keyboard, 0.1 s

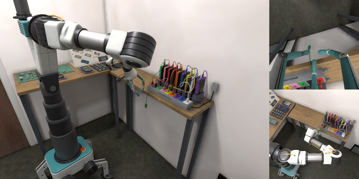R 30 501 901, 33 92 23, 9 -27 96, 30, tips 0 -21 200, 18 11 199, -18 11 199. Base. Camera 1358, 0 47 88, 100 0 0

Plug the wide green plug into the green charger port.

> d4 f5 s1 k2 q6 l2 x1
